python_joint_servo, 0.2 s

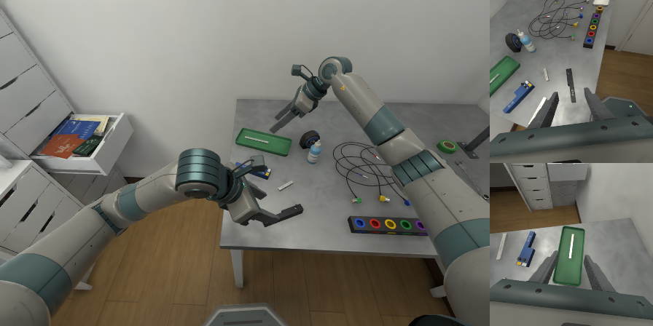R joints 58 29 -41 83 -107 86 -31, 743 -151 116, 21 50 -84, 92 -39 -1, 65. L joints 46 16 -59 139 -129 98 24, 405 -77 112, 18 -54 -82, -95 -32 0, 65. Torso joints 685. Camera 134 -5 607, 65 -3 -76, -5 -100 0
right.servo_j([1.009, 0.512, -0.713, 1.443, -1.866, 1.500, -0.535])
right.gripper.move(0.065)
left.servo_j([0.807, 0.280, -1.035, 2.420, -2.259, 1.718, 0.418])
left.gripper.move(0.065)
torso.move(0.685)

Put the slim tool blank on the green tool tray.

finish()
